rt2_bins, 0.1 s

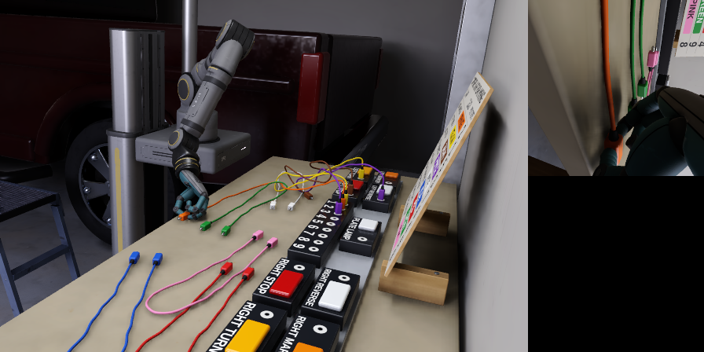R 258 -422 3, -11 -71 -70, 99 -16 0, 4, tips 14 27 91, 15 51 92, 5 37 62. Base. Camera 775 -1322 432, -32 90 -29, 93 36 6

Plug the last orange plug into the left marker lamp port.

0 128 128 128 128 128 128 250 128 134 126 129 123 126 128 128 127 128 128 128
